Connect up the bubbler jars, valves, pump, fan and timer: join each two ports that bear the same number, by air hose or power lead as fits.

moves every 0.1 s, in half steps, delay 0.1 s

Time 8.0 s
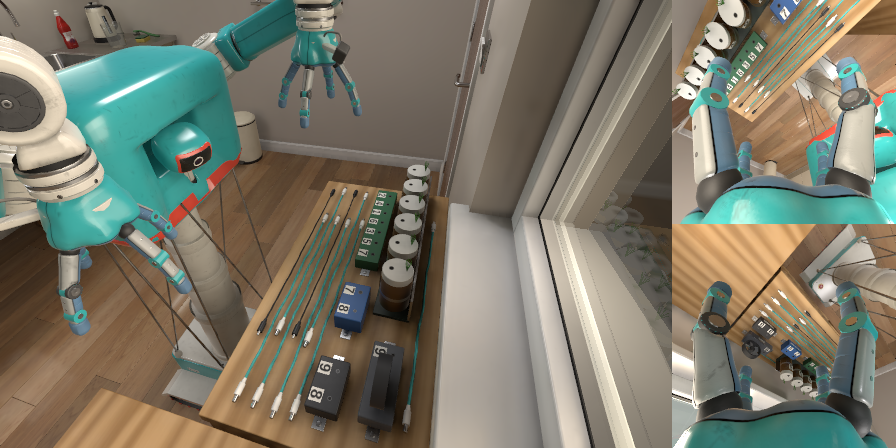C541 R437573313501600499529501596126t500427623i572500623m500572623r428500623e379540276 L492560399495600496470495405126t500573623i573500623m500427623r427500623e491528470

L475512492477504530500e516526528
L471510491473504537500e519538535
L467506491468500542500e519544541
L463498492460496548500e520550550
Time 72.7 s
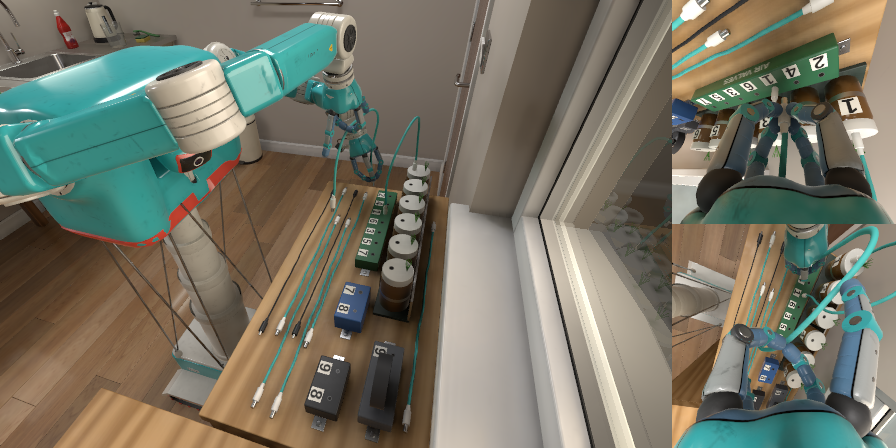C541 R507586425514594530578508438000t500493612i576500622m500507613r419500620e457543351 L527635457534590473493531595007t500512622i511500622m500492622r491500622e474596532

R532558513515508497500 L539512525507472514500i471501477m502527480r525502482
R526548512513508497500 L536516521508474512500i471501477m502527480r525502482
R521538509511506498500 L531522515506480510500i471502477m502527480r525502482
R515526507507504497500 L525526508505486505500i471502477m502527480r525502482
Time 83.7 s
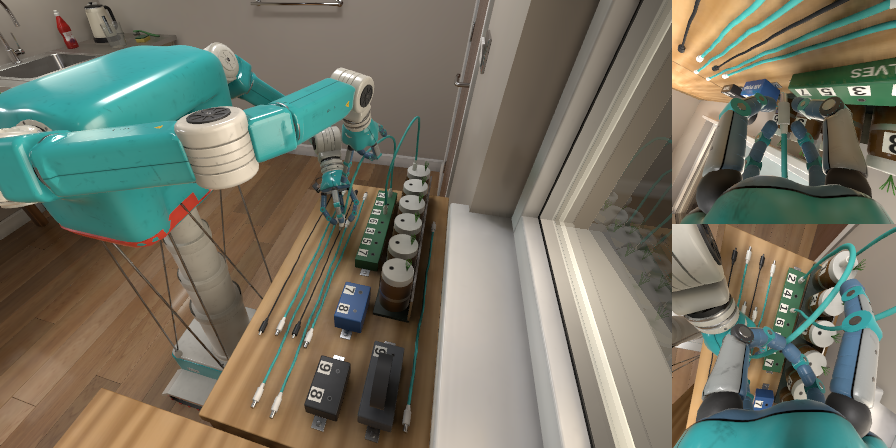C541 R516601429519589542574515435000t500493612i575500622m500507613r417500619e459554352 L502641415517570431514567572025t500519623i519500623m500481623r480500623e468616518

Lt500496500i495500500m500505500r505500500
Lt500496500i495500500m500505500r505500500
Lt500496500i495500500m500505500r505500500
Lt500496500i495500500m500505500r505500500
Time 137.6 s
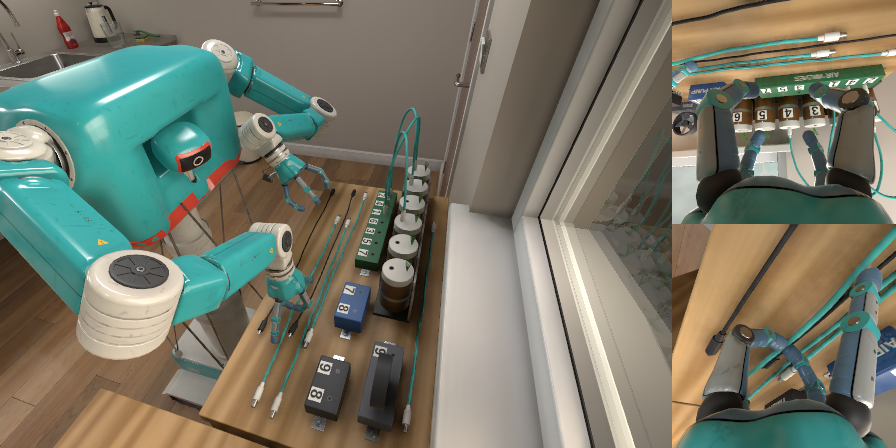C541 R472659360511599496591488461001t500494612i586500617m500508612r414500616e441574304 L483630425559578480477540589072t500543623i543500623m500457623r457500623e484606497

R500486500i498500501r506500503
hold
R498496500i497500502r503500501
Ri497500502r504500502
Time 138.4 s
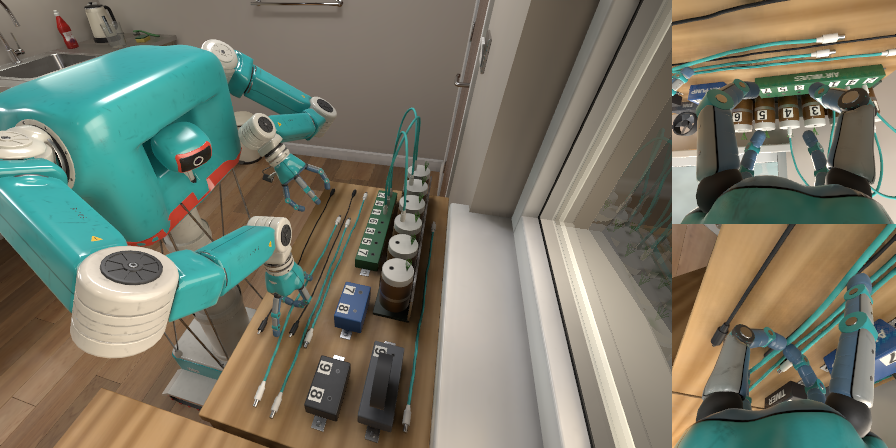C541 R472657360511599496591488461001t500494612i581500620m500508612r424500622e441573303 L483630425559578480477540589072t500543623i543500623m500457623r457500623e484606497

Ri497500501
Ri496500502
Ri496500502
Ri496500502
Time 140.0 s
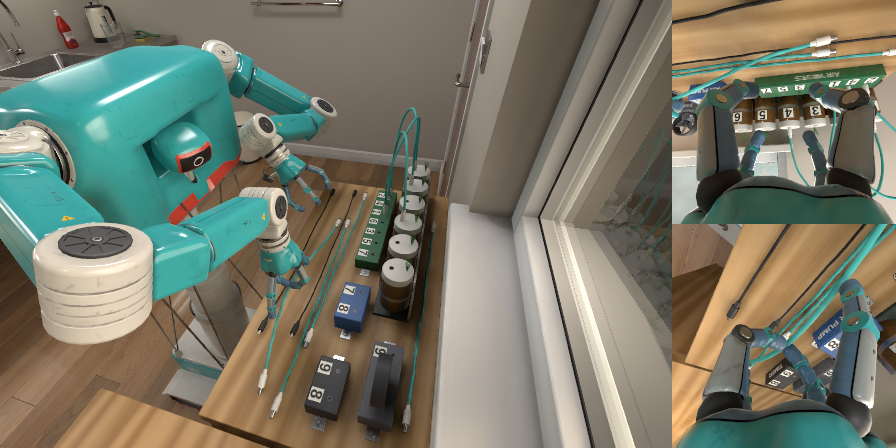C541 R472636360511599496591488461001t500494612i575500622m500508613r424500622e439558300 L483630425559578480477540589072t500543623i543500623m500457623r457500623e484606497

R502394502e490434498
R501392504e489430502
R504394509502502502500
R507396516502504502500
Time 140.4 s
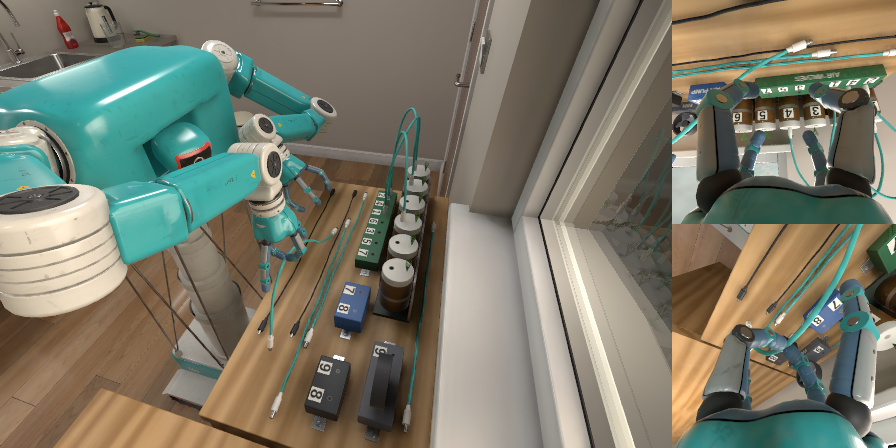C541 R472614361511599495591488461000t500494612i575500622m500508613r424500622e437544300 L483630425559578480477540589072t500543623i543500623m500457623r457500623e484607497

R509398523501504504500
R512400527501504504500
R515404534501506504500
R515406540501508504500
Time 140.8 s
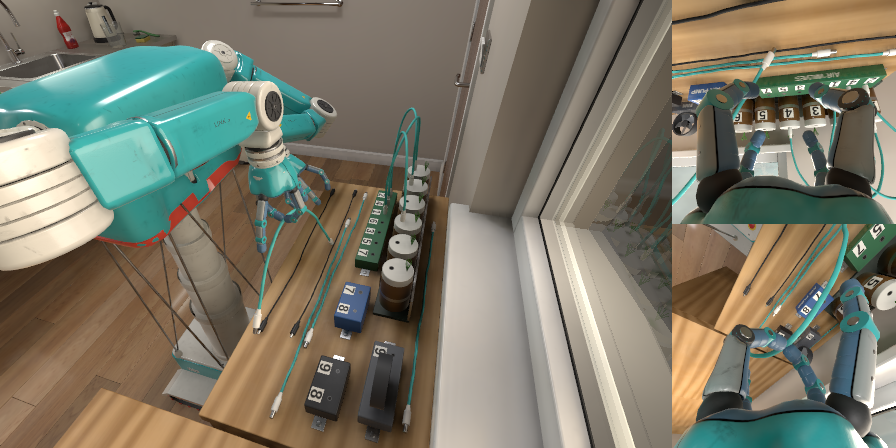C541 R475593366509600496590491458000t500494612i575500622m500508613r424500622e438534305 L483630425559578480477540589072t500543623i543500623m500457623r457500623e484607497

R519410545501508504500
R520416548501508504500
R520426548501508506500e516462555
R519434545501508506500 L498496500
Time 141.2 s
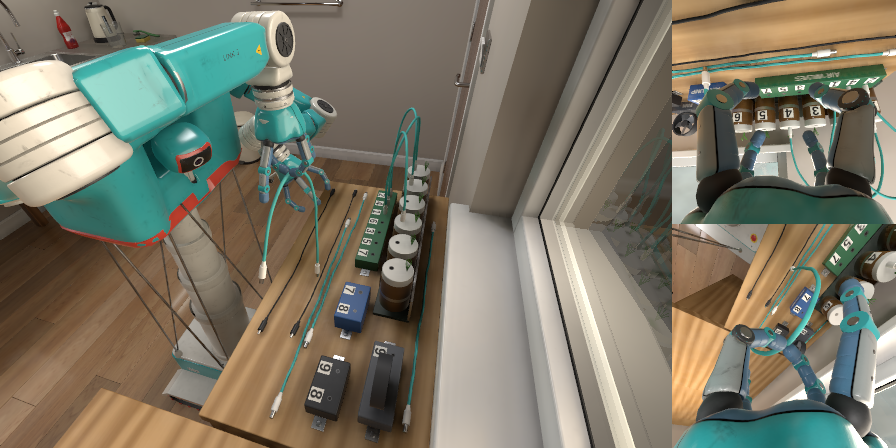C541 R479574376505600497588494452000t500494612i575500622m500508613r424500622e442525316 L483630425559578480477540589072t500543623i543500623m500457623r457500623e484606497

R517444541501508504500 L493496494
R515452534502506502500 L486494489
R510460527502506502500 L480492481e507498467
R507468522502504502500 L479490477e520476457
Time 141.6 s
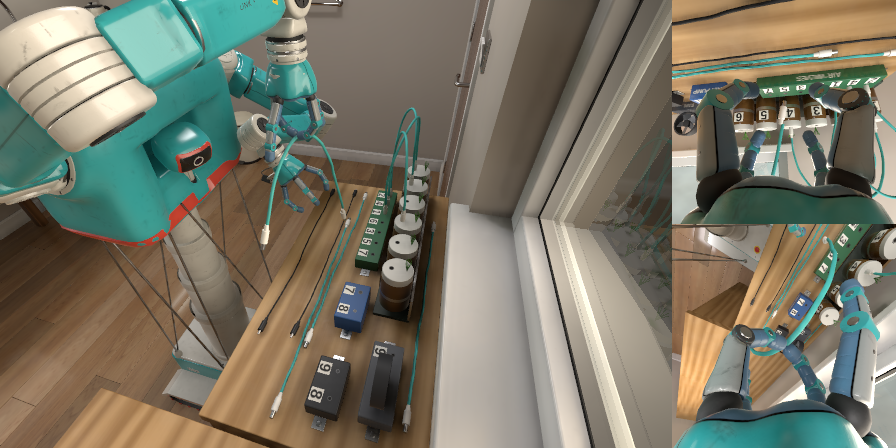C541 R483563384501600497585497448000t500494612i575500622m500508613r424500622e444521326 L481630423559578480477540589072t500543623i543500623m500457623r457500623e485607493

R506476518 L483492478e526464459
R504482511500502500500 L485494484e522464468
R501490506 L490496492e512480482
hold
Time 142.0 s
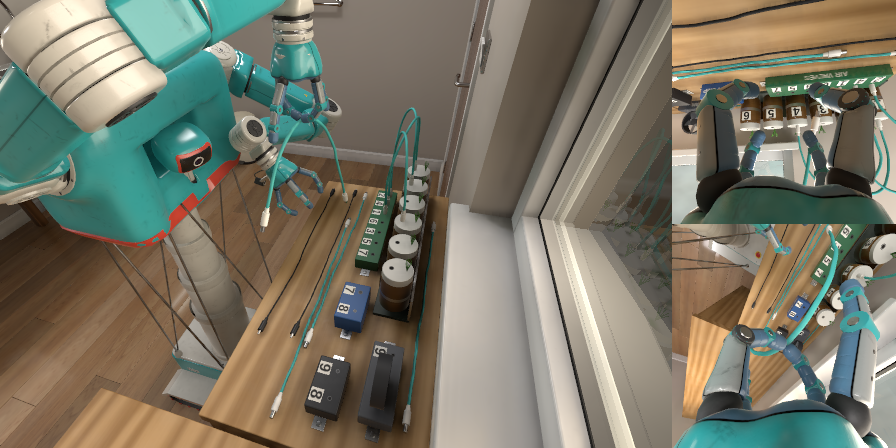C541 R484559387500600498584499446000t500494612i575500622m500508613r424500622e445520330 L478628419559578480477540589072t500543623i543500623m500457623r457500623e489600486

hold
hold
hold
hold
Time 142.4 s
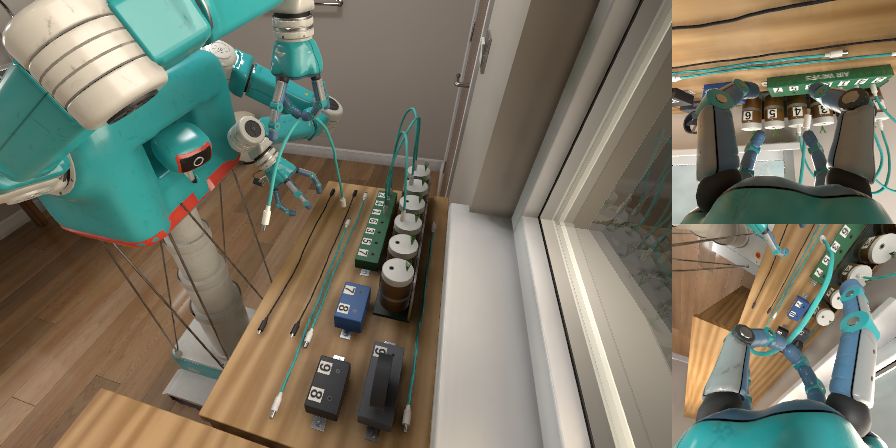C541 R484559387500600498584499446000t500494612i575500622m500508613r424500622e445520330 L478629419559578480477540589072t500543623i543500623m500457623r457500623e489600486

L498496500500500498500
hold
hold
L500498502
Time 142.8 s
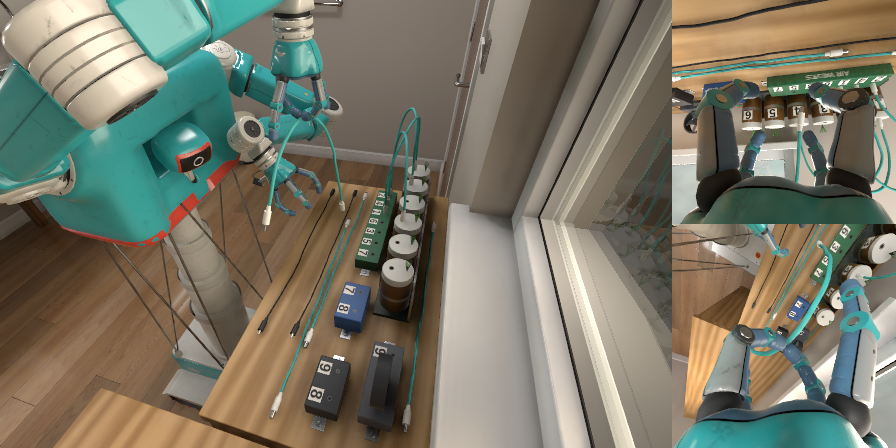C541 R484559387500600498584499446000t500494612i575500622m500508613r424500622e445520330 L478628419559578480478540589072t500543623i543500623m500457623r457500623e489600485

hold
hold
hold
hold
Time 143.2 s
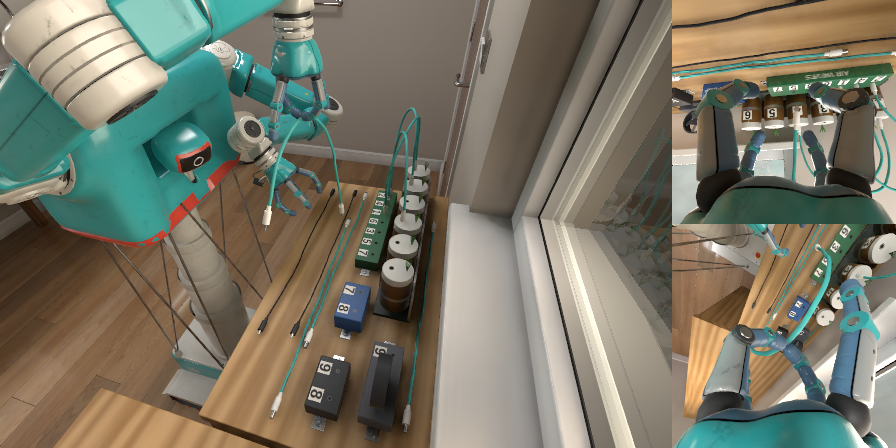C541 R484559387500600498584499446000t500494612i575500622m500508613r424500622e445520330 L478628419559578480478540589072t500543623i543500623m500457623r457500623e489600486

hold
hold
hold
hold
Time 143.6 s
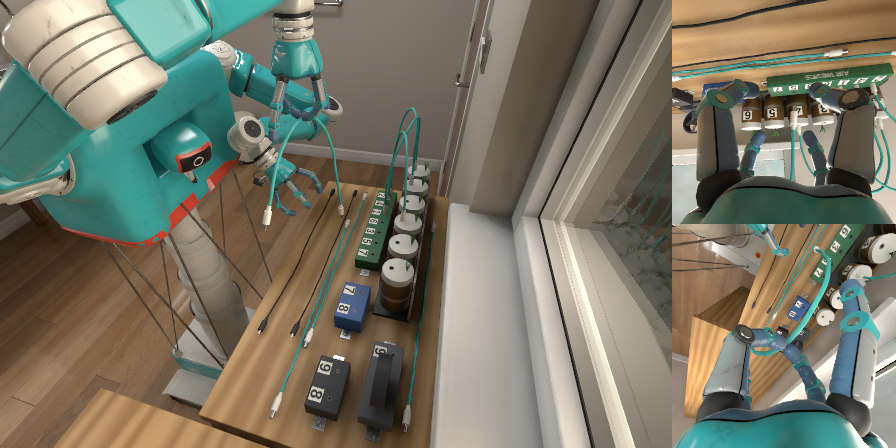C541 R484559387500600498584499446000t500494612i575500622m500508613r424500622e445520330 L478628419559578480478540589072t500543623i543500623m500457623r457500623e489600486

hold
hold
hold
hold
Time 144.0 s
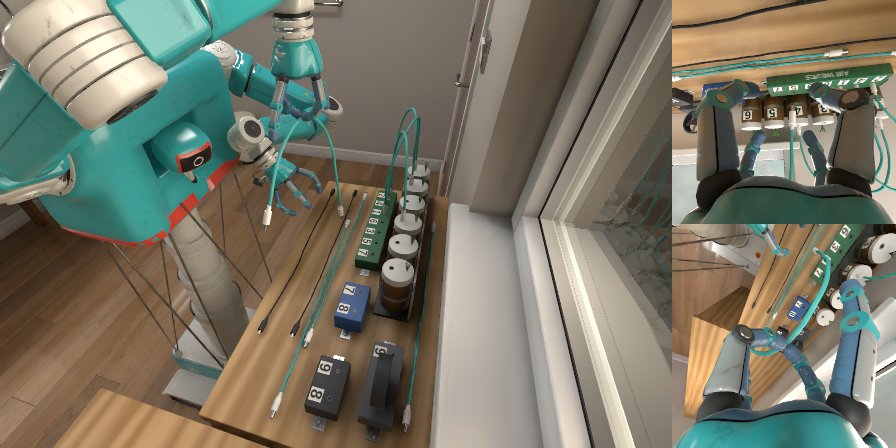C541 R484559387500600498584499446000t500494612i575500622m500508613r424500622e445520330 L478628419559578480478540589072t500543623i543500623m500457623r457500623e489600486

hold
hold
hold
L508500500t500493500i493500500m500507500r507500500
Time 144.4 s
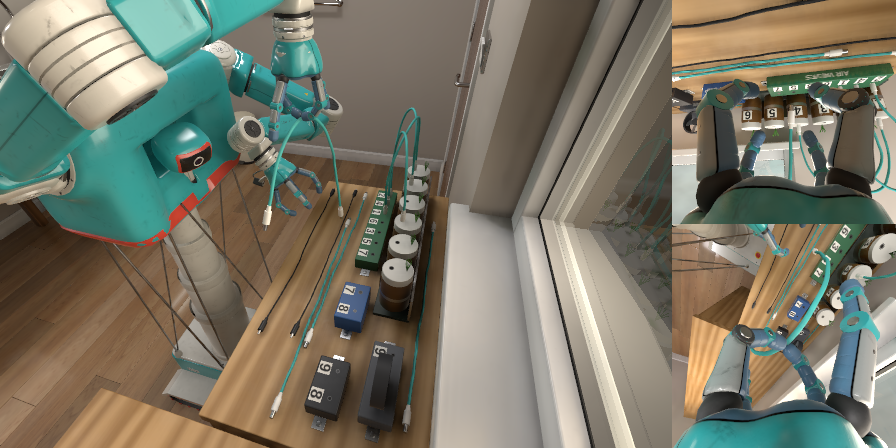C541 R484559387500600498584499446000t500494612i575500622m500508613r424500622e445520330 L478628419559578480478540589072t500543623i543500623m500457623r457500623e489600486

L518502500500500498500t500488500i488500500m500512500r512500500
L535504500501502496500t500488500i488500500m500512500r512500500
L546506498503502495500t500495500i495500500m500505500r506500500
L551508493t500494498i490500497m500510497r510500497
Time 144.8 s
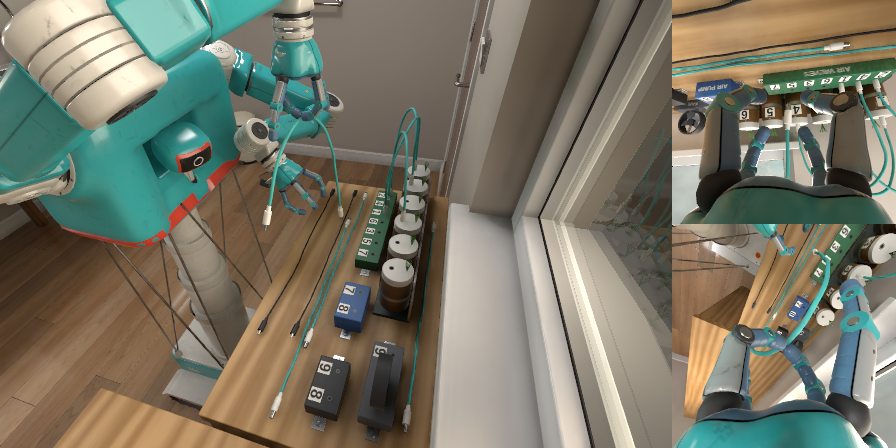C541 R484559387500600498584499446000t500494612i575500622m500508613r424500622e445520330 L485630418561577480479539590049t500531623i532500623m500468623r468500623e490598489

L550508489500500498500t500497500i496500500m500504500r503500500
L547508484500500498500t500495499i492500498m500508498r508500498
L543506483t500488496i482500493m500518493r518500493
L534504487t500499500i498500500m500502500r502500500
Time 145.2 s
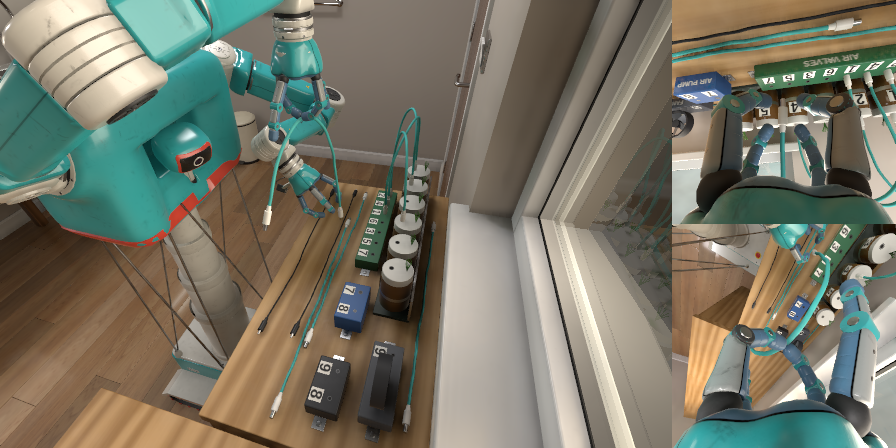C541 R484559387500600498584499446000t500494612i575500622m500508613r424500622e445520330 L496632415562576481480539590031t500524621i521500620m500479621r479500620e491596491

L522502493t500493498i490500497m500510497r509500497
L509500496t500506503i510500504m500490504r490500504
Lr492500503
hold
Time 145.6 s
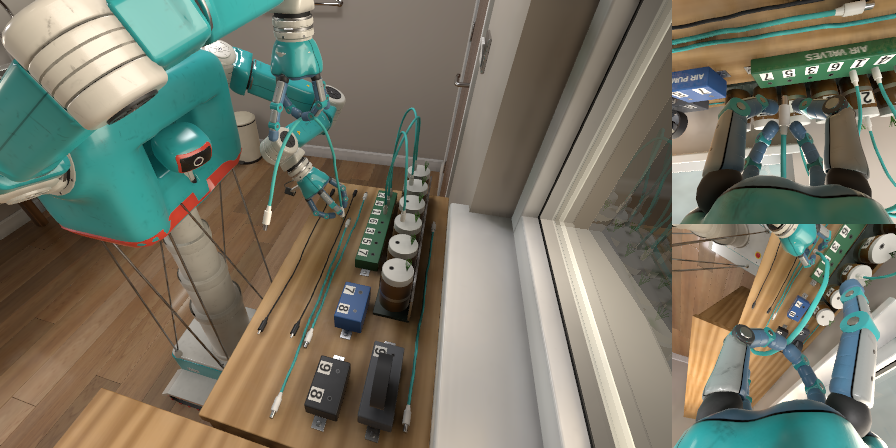C541 R484559387500600498584499446000t500494612i575500622m500508613r424500622e445520330 L499633414562576481480539590030t500523622i520500621m500480621r479500621e491595491

Lm500496501
L500496500t500496500i497500500m500504500r503500500
L504496499t500495500r504500500
L509498498t500495500i496500500r504500500
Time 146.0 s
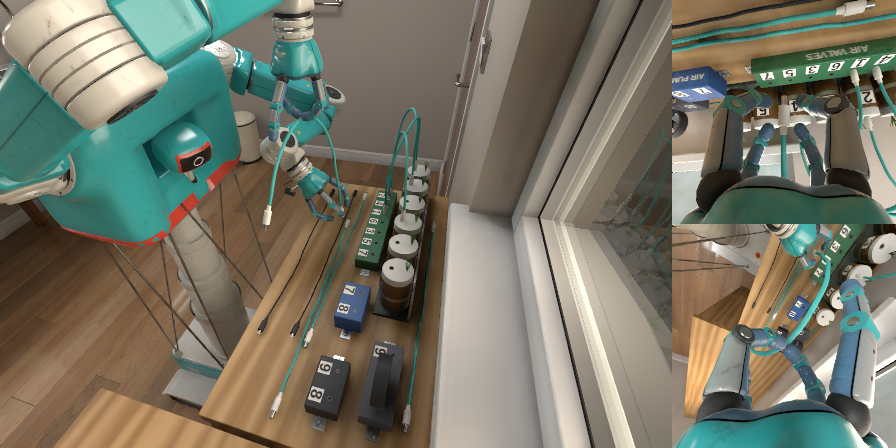C541 R484559387500600498584499446000t500494612i575500622m500508613r424500622e445520330 L499633414562576481480539590033t500523623i524500623m500477623r476500623e491595491

L509498498t500495500i496500500m500504500r504500500
L507496497t500495500i496500500m500504500r504500500
Lt500495500i496500500m500504500r504500500
L500498500t500495500i496500500m500505500r504500500
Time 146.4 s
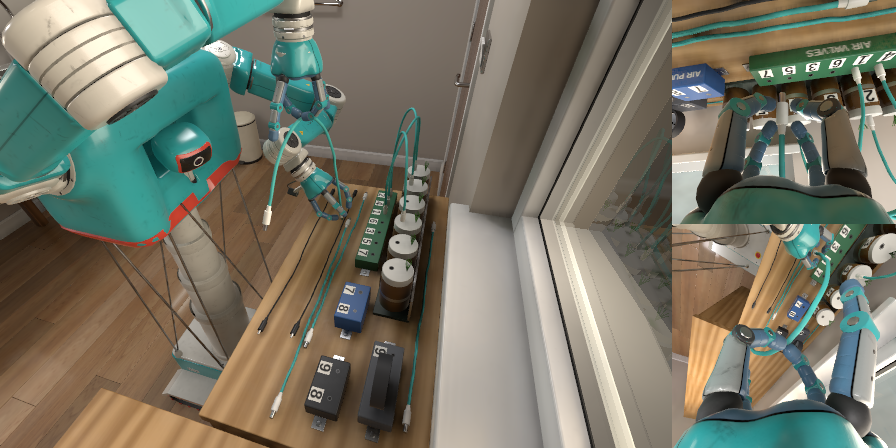C541 R484559387500600498584499446000t500494612i575500622m500508613r424500622e445520330 L501633413562576481480539590023t500517623i520500623m500481623r480500623e492595491

Lt500495500i496500500m500504500r504500500
Lt500495500i495500500m500505500r504500500
Lt500495500i495500500m500505500r504500500
Lt500495500i495500500m500505500r505500500
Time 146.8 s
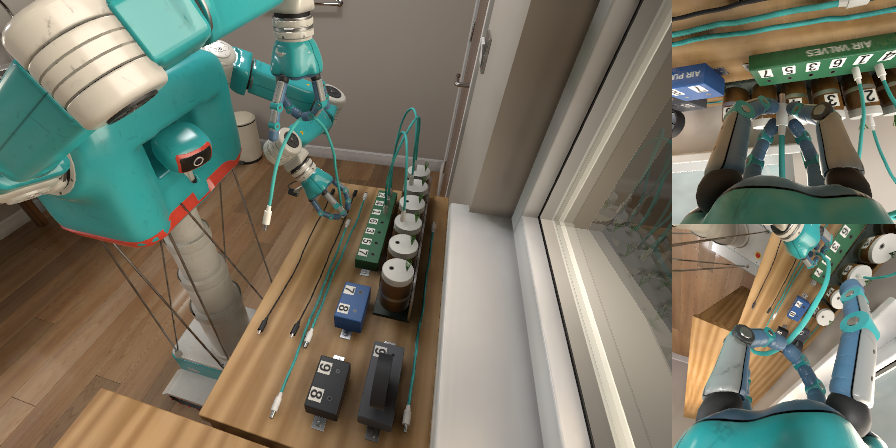C541 R484559387500600498584499446000t500494612i575500622m500508613r424500622e445520330 L501633413562576481480539590013t500512624i515500623m500485623r485500623e492595491

Lt500501500i501500500m500500499r505500500
Lt500501499i501500499m500500499r505500500
Lr505500500
Lt500495498i494500498m500506498r505500498
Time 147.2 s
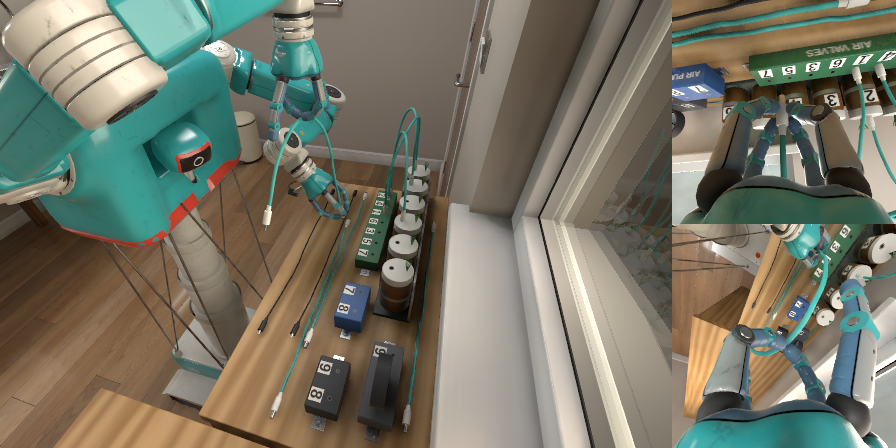C541 R484559387500600498584499446000t500494612i575500622m500508613r424500622e445520330 L501633413562576481480539590014t500512623i516500623m500485623r489500624e492595491

Lt500487494i482500491m500517491r515500490
Lt500483491i476500486m500523486r521500485
Lt500485491i477500486
Li476500486
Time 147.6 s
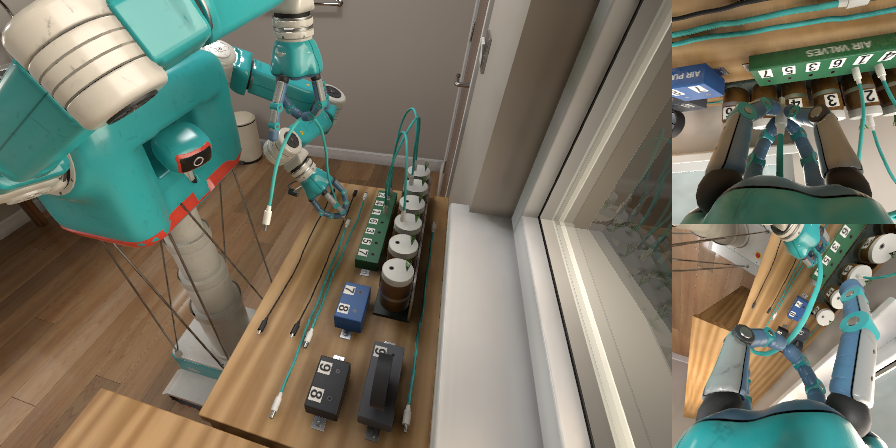C541 R484559387500600498584499446000t500494612i575500622m500508613r424500622e445520330 L501633413562576481480539590007t500509622i514500623m500488622r492500622e492595491

L500496500t500485490i476500484m500522485r520500486
R502506502 L505490503500500502500i475500484
R507516506 L514482509499500504500t500484490i475500483m500523485e507480514
R514532509502502500500 L525470518501500506500t500484489i474500482r521500485
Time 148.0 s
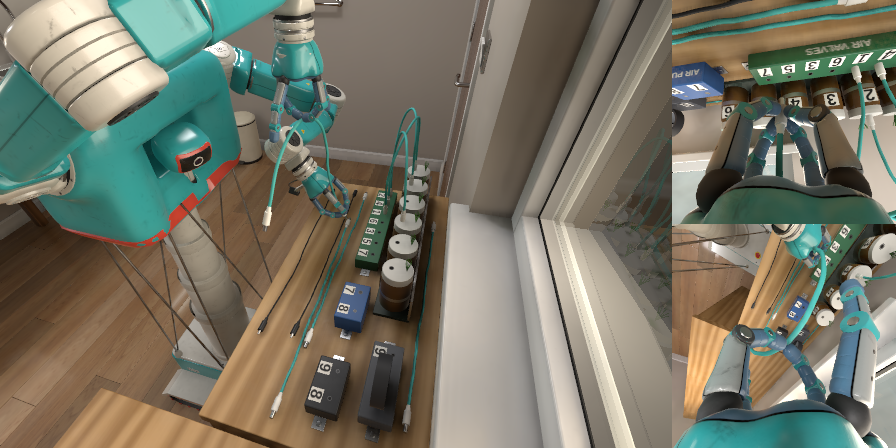C541 R485561388500600498584499446000t500494612i575500622m500508613r424500622e446521330 L503631414561577481479539590007t500509622i513500623m500488622r492500621e492593493

R520546511502504500500 L537460525502502509500m500524484
R526562514502504500500 L551450530503504513500t500483489i473500482
R533574518502504498500 L562444533505502515500i473500481m500525483r522500484
R536584521502504498500 L574448535504502517500t500483488i472500480
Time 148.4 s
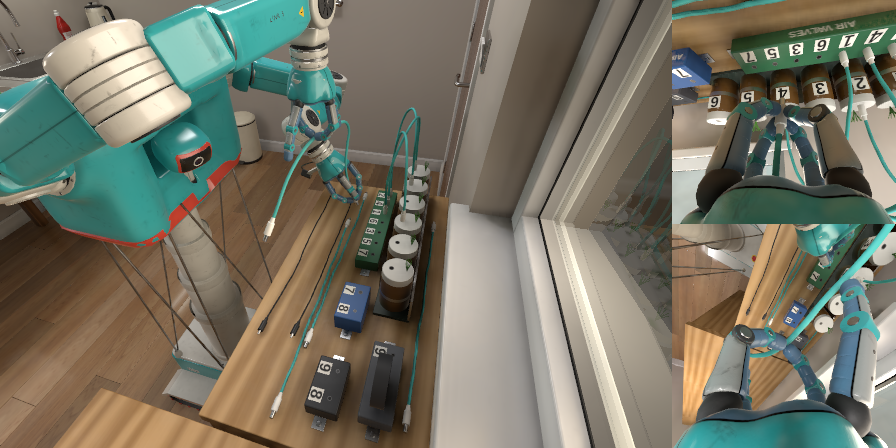C541 R491574390500600500583500444000t500494612i575500622m500508613r424500622e450528332 L513622420554582482477535591007t500508622i513500623m500488622r493500621e494583501

R536586521502506498500e524546522 L583456533504504517500
R536584521504506499500e521544523 L586470528502504517500t500482487i471500479m500526481r523500483
R534578520 L587484522502502517500i470500478m500527481
R528566514502504500500 L580502516503502513500t500481487
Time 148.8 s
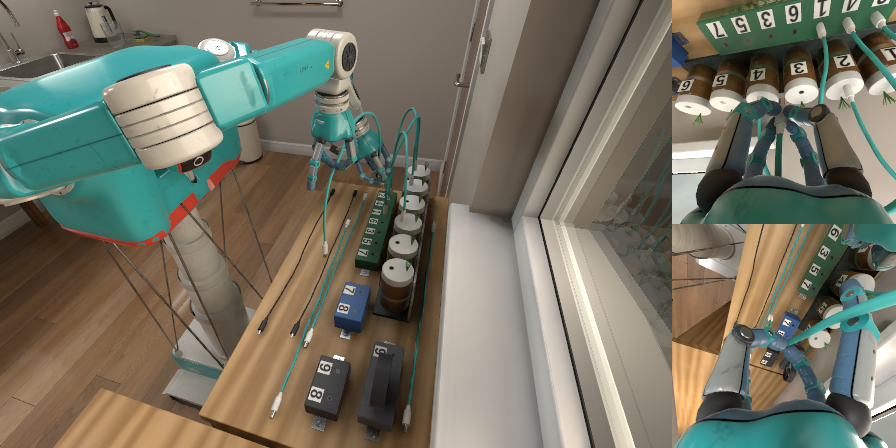C541 R500592395500600502581501441000t500494612i575500622m500508612r424500622e455538337 L532616426542589483475530592006t500508622i513500622m500488622r493500621e495576505

R522552511 L568514509502502511500i471500479m500528480r525500480
R514536509502502498500 L552524506503500507500
R508522508 L536528502501500504500
R503510503 L521528499
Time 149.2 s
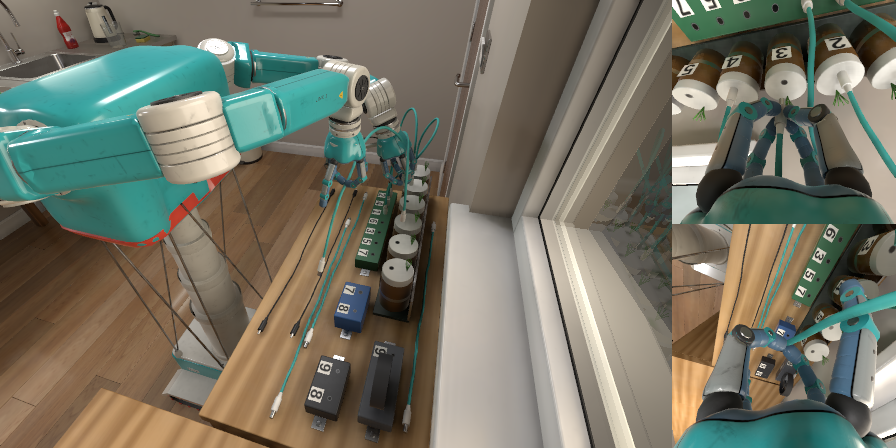C541 R504601397500600503580502439000t500494612i575500622m500508612r424500622e457544340 L544621427536592483474527593006t500508622i513500622m500489622r493500621e496577502

L510524500
L502518498
L500510498
hold
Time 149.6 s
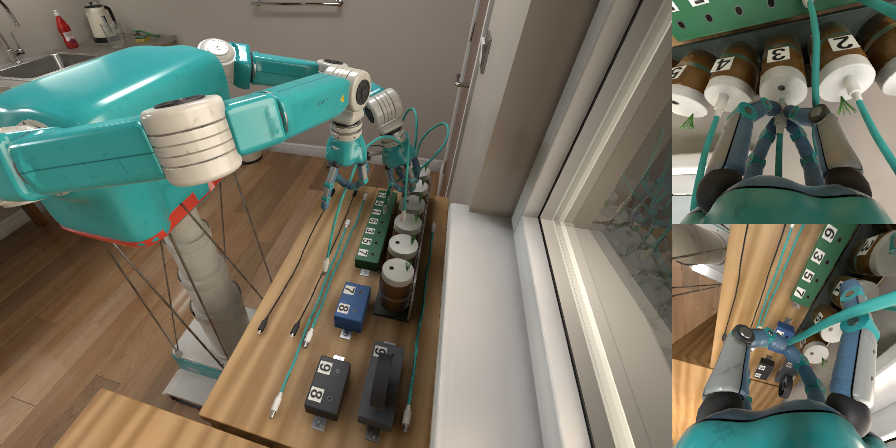C541 R504602397501600503580502439000t500494612i575500622m500508612r424500622e457545340 L546625427536592483474527593006t500508622i513500622m500489622r493500621e495579501

R498496502
L498498500
hold
hold
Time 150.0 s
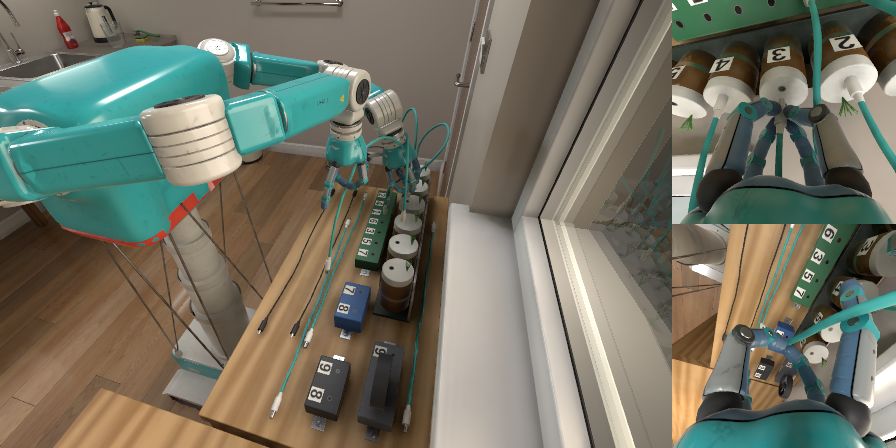C541 R504602397501600503580502439000t500494612i575500622m500508612r424500622e457545340 L546626427536592483474527593006t500508622i513500622m500489622r493500621e495579500

hold
hold
hold
hold
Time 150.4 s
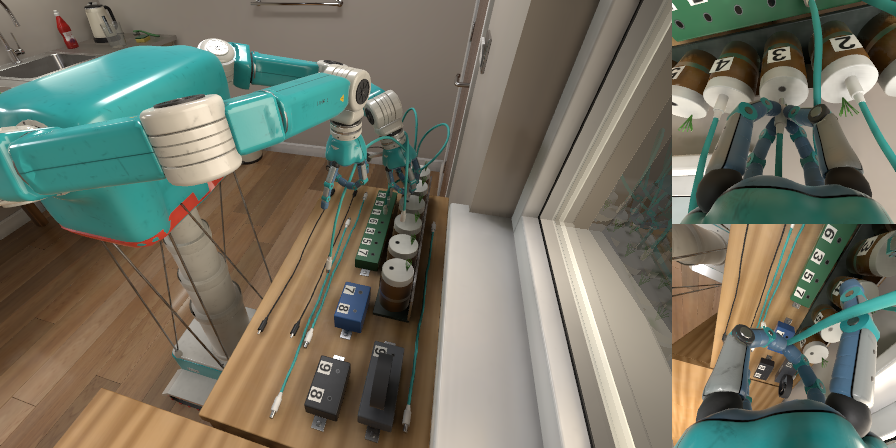C541 R504602397501600503580502439000t500494612i575500622m500508612r424500622e457545340 L546626427536592483474527593006t500508622i513500622m500489622r493500621e495579500

hold
hold
hold
hold
L499502504499500504500
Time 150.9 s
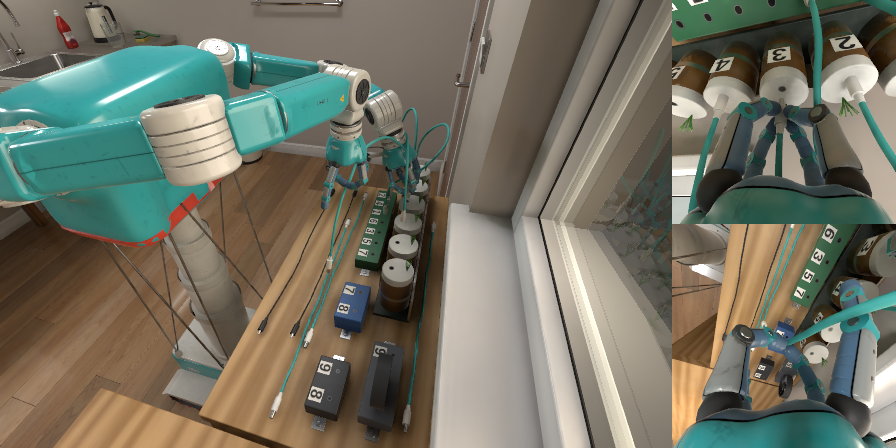C541 R504602397501600503580502439000t500494612i575500622m500508612r424500622e457545340 L546626427536592483474527593006t500508622i513500622m500489622r493500621e495579501

L499506504499500506500
L499510504498500508500
L498512502498500508500
L498512502
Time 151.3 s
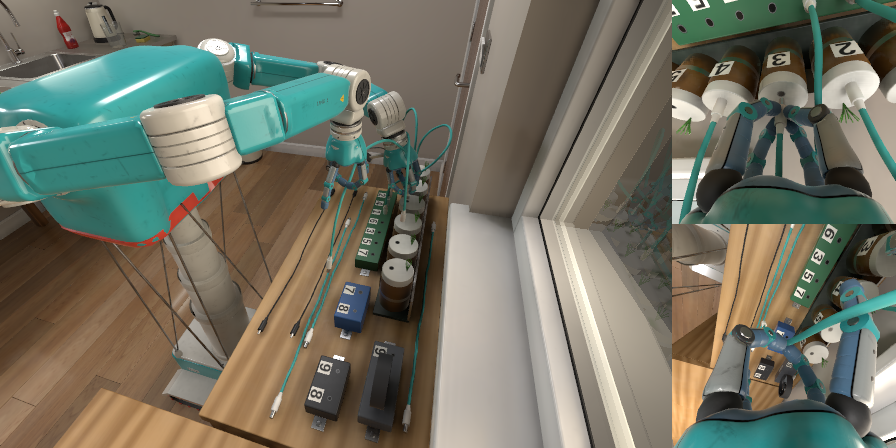C541 R504602397501600503580502439000t500494612i575500622m500508612r424500622e457545340 L546628428531593482473526592006t500508622i513500622m500489622r493500621e495580500

L498512502
L498510502
L498506502
L500504502
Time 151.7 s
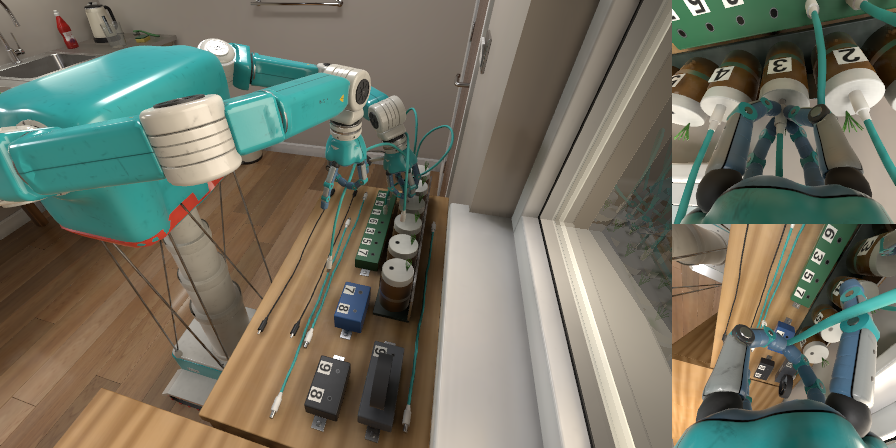C541 R504602397501600503580502439000t500494612i575500622m500508612r424500622e457545340 L546630428531593482473527592006t500508622i513500622m500489622r493500621e495581500

hold
hold
L500508502
L500516502
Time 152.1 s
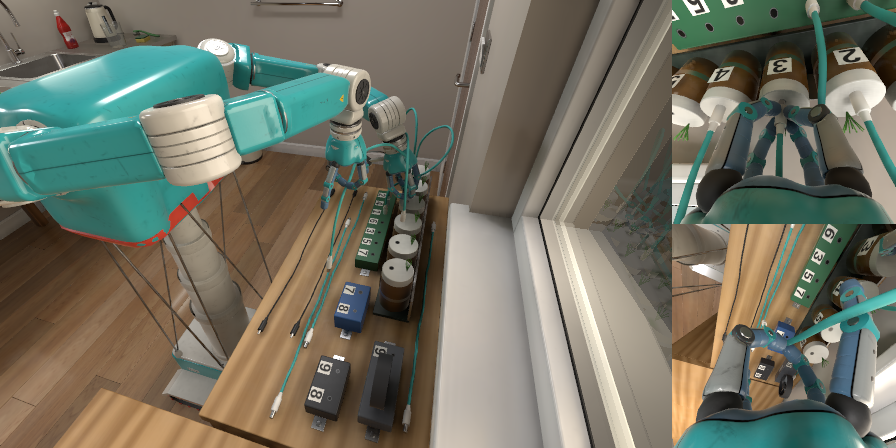C541 R504602397501600503580502439000t500494612i575500622m500508612r424500622e457545340 L546631427531593482473527592006t500508622i513500622m500489622r493500621e495582500

L500524502
L500530502
L499534504
L500534502
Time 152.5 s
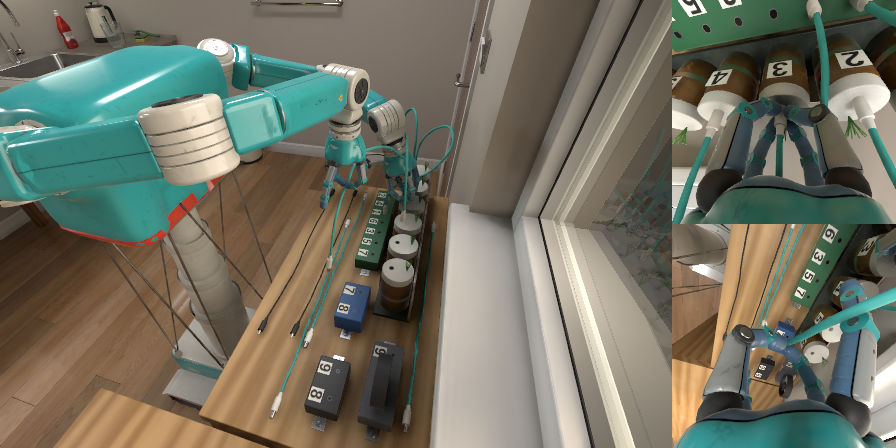C541 R503601397501600503580501439000t500494612i575500622m500508612r424500622e457545340 L546633427532593482473527592006t500508622i513500622m500488622r493500621e494583500

L500520502
L500510502
L500502502
L497494503
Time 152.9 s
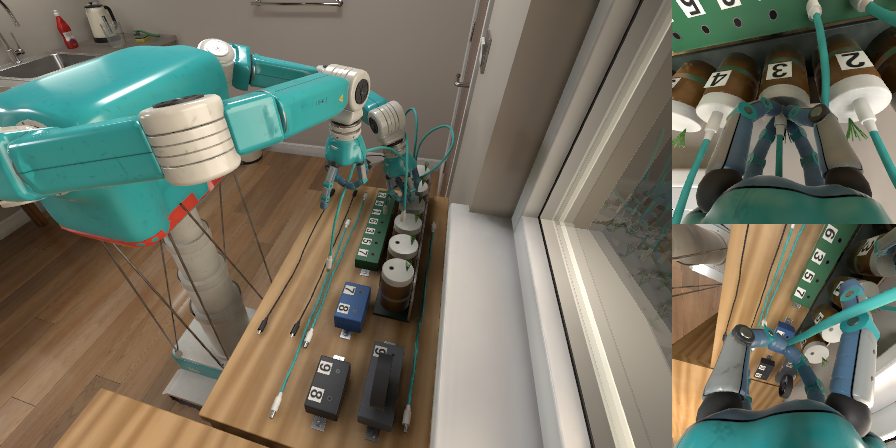C541 R504602397500600503580502439000t500494612i575500622m500508612r424500622e457545340 L546633427531593482473527592006t500508622i513500622m500488622r493500621e495583500

L497494503
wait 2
Lt500486490i475500483m500523484r520500484
Lt500504498i495500495m500503495r500500496
L500496502t500525502i520500501m500478501r474500502
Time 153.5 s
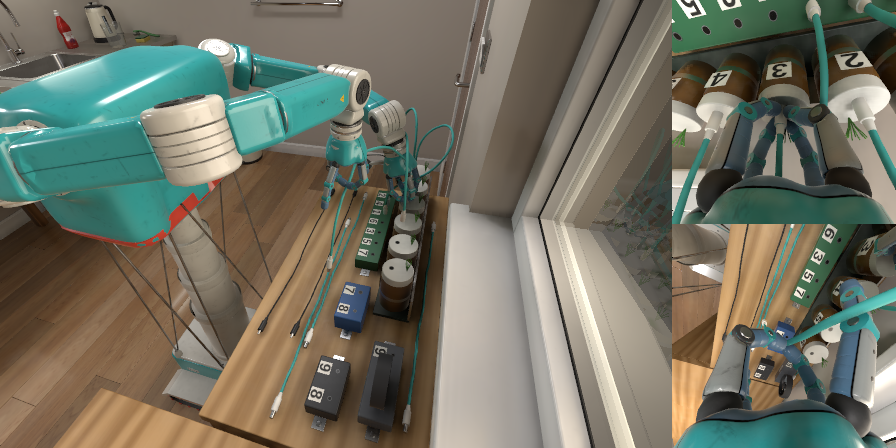C541 R504602397500600503580502439000t500494612i575500622m500508612r424500622e457545340 L546633427531593482472527592007t500509622i513500622m500488622r492500621e495583500

Lt500530502i529500501m500469502r465500503
Lt500530501i530500501m500469502r467500502
Lt500524500m500483500r482500500
Lt500515499i508500500m500494500r493500500
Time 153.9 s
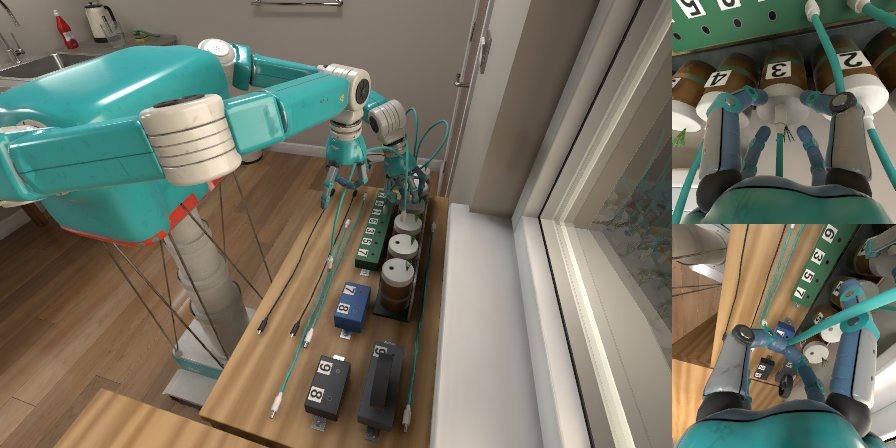C541 R504602397501600503580502439000t500494612i575500622m500508612r424500622e457545340 L546633428531593483472526592067t500540623i540500623m500460623r461500623e495583500

Lt500509499i501500500
Lt500504499
Lt500501500
L498496502t500497501
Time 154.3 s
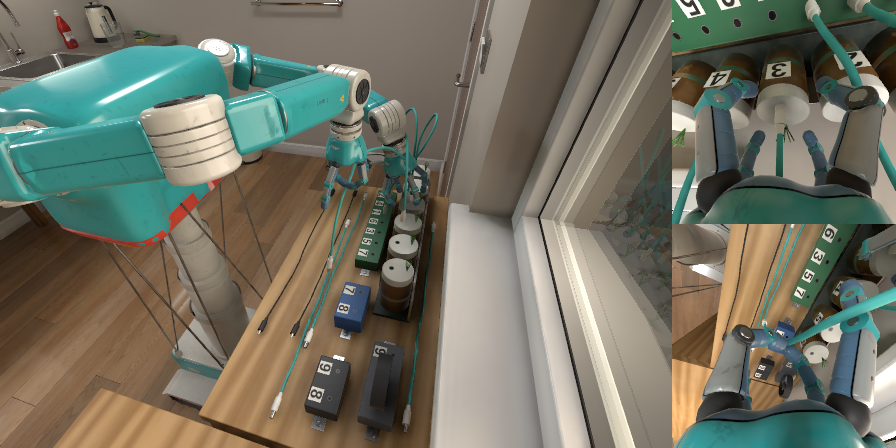C541 R504602397500600503579502439000t500494612i575500622m500508612r424500622e457545340 L546633428531593483472526592081t500551622i544500623m500457623r457500623e495583500

L495494503t500496501
L488490506t500495501
L481484510498500500500t500495500
L469476518496500499500t500496500e494488536
